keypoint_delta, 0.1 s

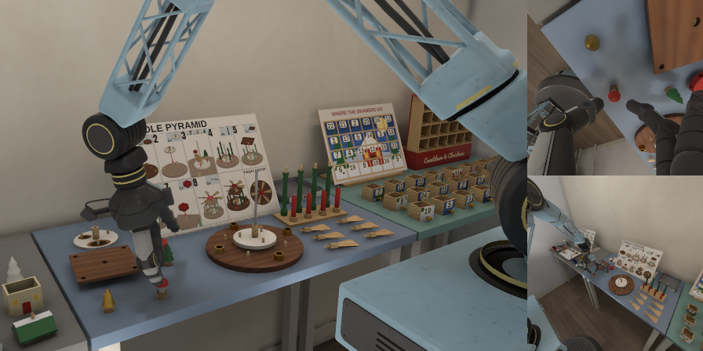R -194 461 858, 21 97 8, -11 -6 99, 38, tips 0 -32 175, 30 123 159, 0 29 178, -30 125 157. Camera 534, 1 30 95, 100 -3 0

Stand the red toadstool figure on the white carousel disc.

R499504499500499493499500502t500501500i500502498m500500500r500499501
